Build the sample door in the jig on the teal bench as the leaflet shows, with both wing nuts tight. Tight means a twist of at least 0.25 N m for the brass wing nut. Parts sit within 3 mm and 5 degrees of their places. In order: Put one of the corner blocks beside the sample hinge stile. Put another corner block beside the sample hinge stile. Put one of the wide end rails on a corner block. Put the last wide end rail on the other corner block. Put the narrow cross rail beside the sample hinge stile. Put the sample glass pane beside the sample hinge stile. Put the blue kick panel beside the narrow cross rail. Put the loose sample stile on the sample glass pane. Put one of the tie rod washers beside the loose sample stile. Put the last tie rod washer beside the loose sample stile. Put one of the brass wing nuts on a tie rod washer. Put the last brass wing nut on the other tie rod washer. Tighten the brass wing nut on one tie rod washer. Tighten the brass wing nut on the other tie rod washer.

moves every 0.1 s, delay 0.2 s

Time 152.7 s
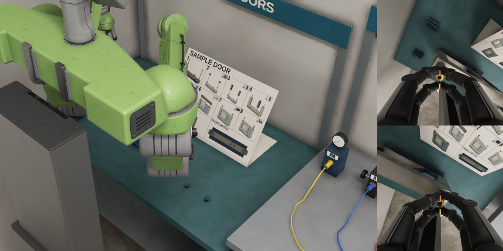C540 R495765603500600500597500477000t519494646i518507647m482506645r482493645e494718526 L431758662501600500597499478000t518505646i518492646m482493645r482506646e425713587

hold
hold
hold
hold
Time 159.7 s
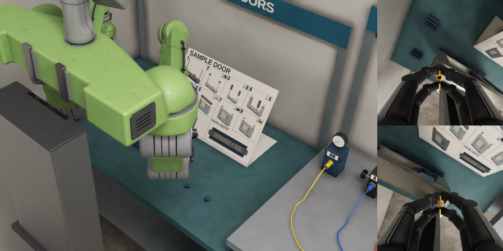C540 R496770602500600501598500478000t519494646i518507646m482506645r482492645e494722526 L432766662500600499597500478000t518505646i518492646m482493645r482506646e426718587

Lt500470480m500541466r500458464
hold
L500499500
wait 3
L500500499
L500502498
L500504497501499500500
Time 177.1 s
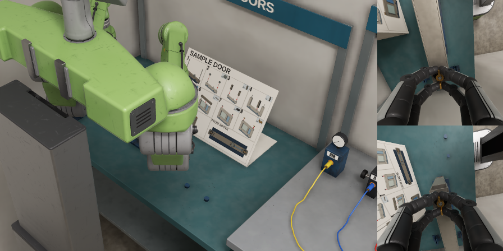C540 R496771602501600500410501457000t519491645i518504645m482509645r482496644e495732528 L431771662500600500408500460000t519503645i518490645m482495645r482508646e426730588

R500498500501555500500 L501498498500556500500e500497500
R500498500501556500500e500500503 L501498498500556500500
R500498500501555500500 L501498498500556500500e500498500
R500498500501555501500e500497502 L501498498500556500500
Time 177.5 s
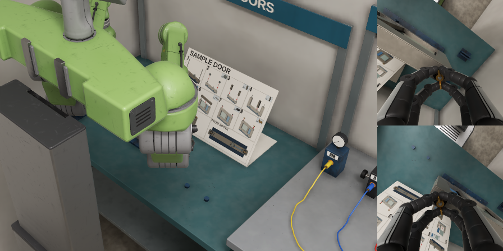C540 R496771602501600500410501543000t519491645i518504645m482509645r482496645e494733529 L431771662500600500412500547000t519503645i518490645m482495645r482508646e426730588

R501498500501555500500 L500498498500556500500e500498501
R501498500501555500500e500497502 L500498498500556500500
R501498500501555500500 L500498498500556500500e500499501
R501498500501555500500e500497501 L500498498500556500500
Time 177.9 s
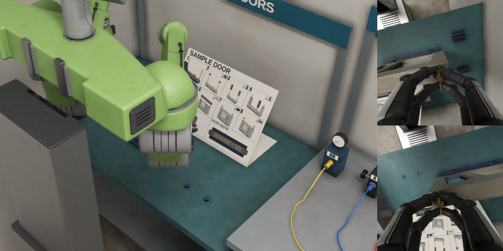C540 R495771602500600500467500594000t519491645i518504645m482509645r482496645e495733529 L431771662500600500473500596000t519503645i518490645m482495645r482508646e426730588

R501498500501556500500 L500498498500556500500e500498501
R501498500501555500500e500498501 L500498498500555500500
R501498499501555500500 L500498498500555500500
R501498499501554500500 L500498498500555500500
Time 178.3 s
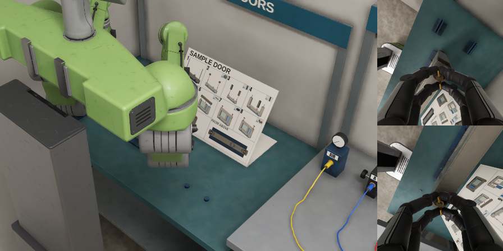C540 R495771602500600500544500590000t519491645i518504645m482509645r482496645e495734529 L432771662500600500550500587000t519503645i518490645m482495645r482508646e426730588

R501498499501546500500 L500498498500546500500
R501498499500534500500 L500498498500534500500
R501498499500519500500 L499498498500519500500
L499498498500508500500
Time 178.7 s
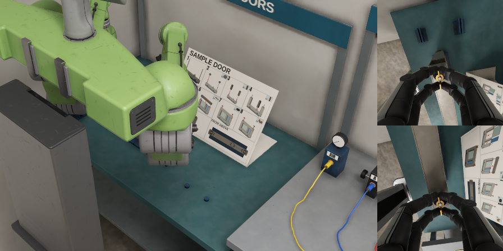C540 R496771603500600500587500549000t518491645i518504645m482509645r482496645e495735529 L432771662500600500590500544000t519503645i518490645m482495645r482508646e426732589

hold
hold
R500499498500500500500
hold
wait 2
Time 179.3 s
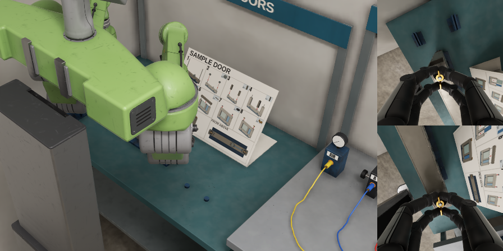C540 R496771603500600500588500547000t518491645i518504645m482509645r482496645e495735529 L432771662500600499591500541000t519503645i518490645m482495645r482508646e426733589

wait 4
Rt500529482i500461469m500461472r500537472 Lt499472481i500540471m500538470r500459469
R500498498t500515493i500479488m500479489r500520489 Lt499486492i500522489m500521488r500478488
R501498498500499499500t500499500i500499500m500499500r500501500 L500498498500499500500t501500500i500501500m500501500r500499500
R501498498500497499500i500501500m500501500r500499500 L500498498500497500500t500501500i500499500m500499500r500501500
R501498498500495500500t500499500i500501500m500501500 L500498498500495500500t500501500i500499500m500499500r500501500
R500499498500491500500t500499499i500501499m500502499r500500499 L500499498500491500500t500501499i500498499m500499499r500501499
R500499498500485500500t500497499i500502499m500503499r500499499 L500499498500485500500t500502499i500497500m500498499r500502499
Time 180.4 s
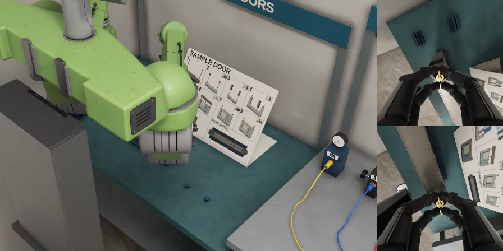C540 R496771603500600500586499550002t518489646i518507646m482511646r482493646e495735530 L431771662500600499590500544002t519507646i518489646m482493646r482511647e426733589

R500499498500473500500t500491500i500513499m500509500r500488499 L500499498500473500500t500510500i500491501m500490500r500508500
R500499498500462500500t500488501i500520500m500513501r500482500 L500498498500462500500t500518500i500485501m500482500r500514501
R500499498500453500500m500510501r500481500 L500499498500452500500t500519500i500488501m500481500r500511501
R500498498500447500500i500508501m500506501r500492501e499496501 L500499498500447501500t500508500i500494500m500491500e500495499
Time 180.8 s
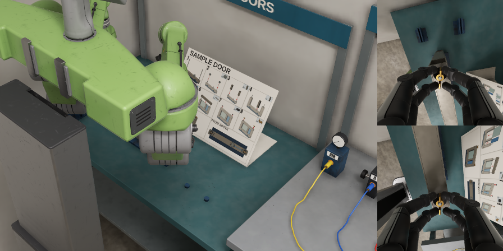C540 R496771603501600500563500578021t518480646i518518646m482518646r482482645e495734529 L431771662500600499568500573021t519518646i518481646m482483646r482518646e426731588

R500499498500444500500i500501501r500499501 L500498498500444501500i500499500m500499501
R501499498500443500500 L500498498500443500500t500497501i500501500
R501499498500443500500i500498500 L501499498501443500500
R500499498500443500500r500501500 L500499498500443500500
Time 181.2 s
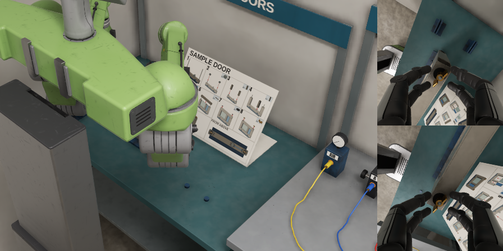C540 R496771603500600500489500599034t518476646i518526647m482524647r482474646e495732529 L431771662500600499496501600035t519526646i518475647m482475647r482524647e426728587

R499499498500443500500 L500499499500443500500
R500499498500443499500 L500499499500443500500
R500499498500443499500 L500499498500443500500
R500499498500444500500 L500498498500443500500
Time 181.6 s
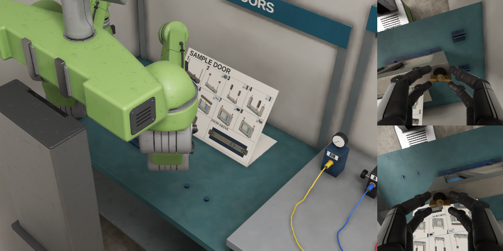C540 R496771603501600501420500560033t518476646i518525647m482524647r482475647e495730528 L431771662500600500424500565033t519525647i518475647m482475647r482524647e426723586

R500499498500443500500 L500498498500443500500
R500499498500443500500e500495501 L500498498500443500500e500492501
R500498499500443499500 L500499498500443500500
R500499498500444499500 L500499498500443500500e500497501
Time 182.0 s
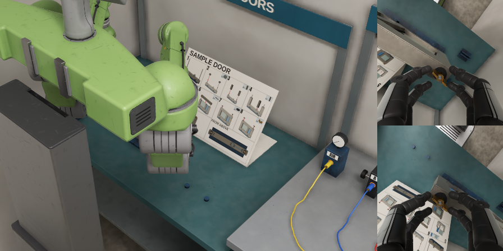C540 R496771603500600501402500482033t518476646i518525647m482524647r482475647e495727527 L432771662500600500401500488033t519525647i518475647m482475647r482524647e426719585

R500499498500443500500 L500498499500443500500
R500499498500443500500e501495500 L500499498500443500500e500500502
R500500498500444500500e500500500 L500499498500443500500e500503502
R500499498500444499500e500501502 L500499498500443500500e500502502
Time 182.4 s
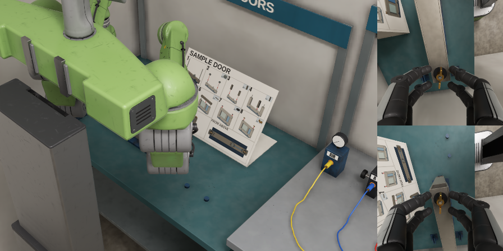C540 R496771603500600501445501416033t518476646i518525647m482524647r482475647e495724526 L431771662500600500441500419033t519525647i518475647m482475647r482524647e425717585

R500498499500443499500 L500498499500443500500e500500502
R500499498500443500500e500495501 L500499498500443500500e501500502
R500499498500443500500e501499501 L500499498500443500500e501500501
R500500498500443500500e500503502 L500500498500443501500e501501501
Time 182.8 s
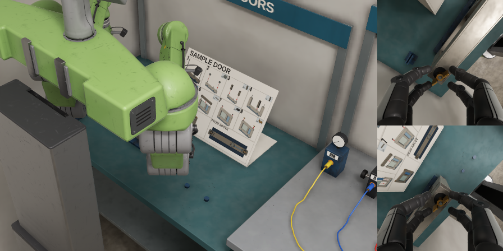C540 R496771603500600500523500403033t518476646i518525647m482524647r482475647e494723526 L431771662500600500518499402033t519525647i518475647m482475647r482524647e425718585

R500499498500443500500e500502503 L500498498500443501500e501500502
R501499498500443499500e500501503 L500498498500443500500e500501501
R501499498500443499500e500501501 L500499498501443500500e500500501
R500499498500443500500e500501501 L500499498501442500500e500500501
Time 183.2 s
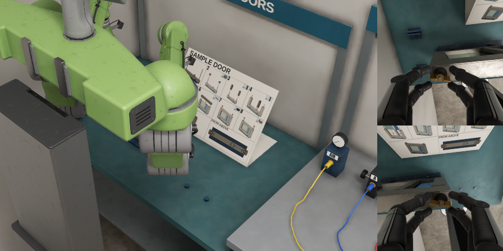C540 R496771603500600500581500442033t518476646i518525647m482524647r482475647e495724526 L431771662500600499578500438033t519525647i518475647m482475647r482524647e426718585

R500499498500443500500 L500498498500443500500
R500499498500445500500 L500499498500445500500e500499503
R500499498500453500500 L500499499500453500500
R500499498500465500500 L500499498500464500500
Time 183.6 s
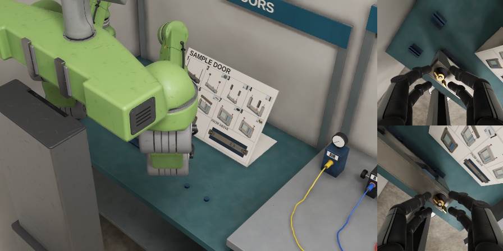C540 R496771603501600501598499520033t518476646i518525647m482524647r482475647e495723526 L431771662500600499599500515033t519525647i518475647m482475647r482524647e425717585

R500499498500481500500 L500498498500480500500
R500499498500493500500
Re500497501 Le501492501
hold
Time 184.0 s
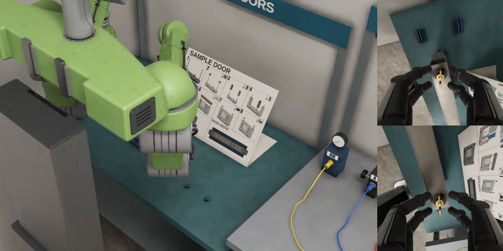C540 R496771603500600501581499559033t518476646i518525647m482524647r482475647e495717525 L431771662500600499583500556033t519525647i518475647m482475647r482524647e425715585

hold
Rt500502500i500497500m500497500r500503500 L500500498500501500500t500496500i500503500m500503500r500496500
Rt500504500i500495500m500495500r500505500 L500499499501502500500t500494500i500505500m500505500r500494500
R500499499500501500500t500504500i500495500m500495500r500505500 L500499499501503500500t500494500i500505500m500505500r500494500e501506502
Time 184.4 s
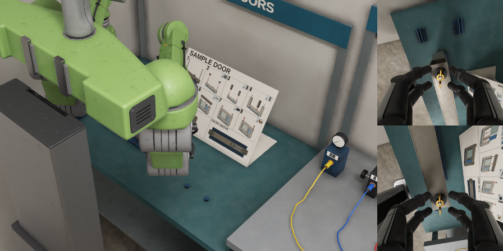C540 R496771603500600501581499559033t518476646i518524647m482524647r482475647e495717525 L431771662500600499583500555033t519525647i518476647m482476647r482524647e425713585

Rt500504500i500495500m500495500r500505500 L500499498500503500500t500494500i500505500m500506500r500494500e501507503
R500499498500501500500t500504500i500495500m500495500r500505500 L501499498500503500500t500494500i500505500m500506500r500494500e501503503
R500498498500501500500t500504500i500495500m500495500r500505500 L500498499500502500500t500494500i500505500m500506500r500494500e501497502
R500499498500503500500t500504500i500495500m500495500r500505500 L500499498500503500500t500494500i500505500m500506500r500494500
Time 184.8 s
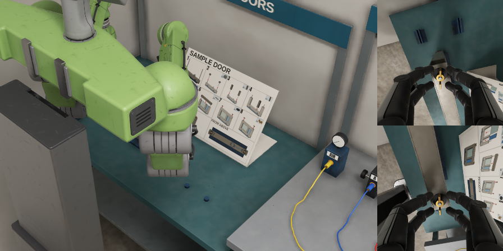C540 R496771603500600500582499558020t518482646i518518647m482517647r482482647e495718525 L432771662500600500586500552018t519516647i518482647m482483647r482516647e425715585

R500499498500505500500t500504500i500495500m500495500r500505500 L500499498500504500500t499494500i500505500m500506500r500494500
R500499498501510500500t500504500i500495500m500495500r500505500 L500499498500510500500t499494500i500505500m500506500r500494500
R500499498501517500500t500504500i500495500m500495500r500505500 L500499498500517500500t500494500i500505500m500506500r500494500
R500500498500527500500t500504500i500495500m500495500r500505500e500496501 L500499498500526500500i500505500m500506500r500498499e500503502
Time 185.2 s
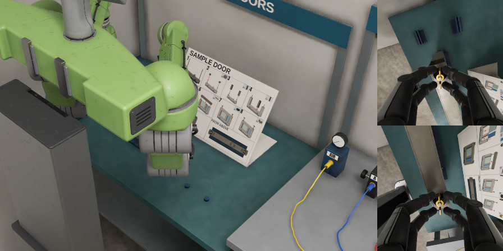C540 R496771603501600501586499551009t518487646i518512647m482512647r482487647e495718525 L432771662500600500589500545004t518508647i518488647m482490647r482510648e425715585

R500500498500536500500t500499500i500495500m500499500r500505500 L500499498500536500500t500493496i500510495m500509495r500488494
R500499498500545500500t500499500i500495500r500505500 L499500498500546500500t500481488i500528484m500526484r500470482
R500500498501552500500t500507497i500491496m500489495r500509496e500504503 L500499498501553500500t500471479i500541469m500538470r500456467e500513503
R500500498501556501500t500521490i500475485m500470484r500525485 L500498498501556500500t500469477i500543466m500540467r500454463
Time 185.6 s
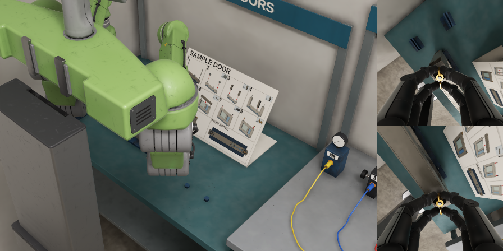C540 R496771603501600500600499505004t518486647i518506647m482511648r482493647e494718525 L432771662500600499600500497000t518505646i518490646m482494646r482509647e426717585

R500499498501557501500t500531481i500464471m500457469r500537471 L499498498500556500500t500470478i500543467r500456464
R500499498500557500500t500532480i500461467m500455465r500540467 L499497499500557500500t500471479r500456466
R499498499500557500500 L499497499500557500500m500540468r500456465
R499498499501557500500m500457466 L499497499501557500500
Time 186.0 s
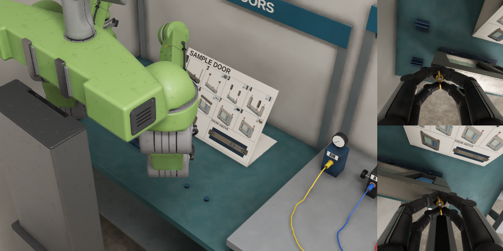C540 R496771603500600501579500438000t518490645i518504645m482508646r482495645e495721525 L432771662500600499574500433000t519504645i518491646m482494645r482507646e426721586

R499498499501557500500 L500497499501557500500
R499498499500556500500 L500497499500556500500
R499498499500557501500 L500497499500557500500
R499498499501557500500 L500497499500557499500
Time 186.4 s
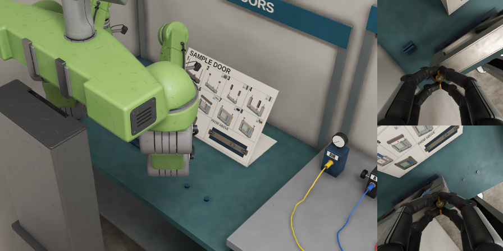C540 R496771602501600500509500400000t518491645i518504645m482508646r482495645e495725526 L432771662500600500502500400000t519504645i518491646m482494645r482507646e426725586

R499498500501557500500 L500497499500557499500
R499498500501557500500 L500498499500556500500
R500498500501557501500 L500498499500557500500
R500498500501557500500 L501497499500557500500
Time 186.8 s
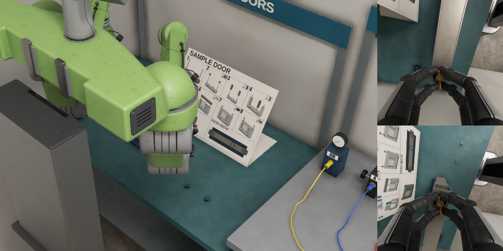C540 R496771602501600500426501433000t518491645i518504645m482508646r482495645e494729527 L431771662500600500422500438000t519504646i518491646m482494645r482507646e426728587

R500498500501557500500 L501498499500557500500e500500501
R500498500501557500500 L501498499500557500500
R501498500501557501500 L501497498500557500500
R501498500501556501500e501501504 L501497498500557500500e500500502
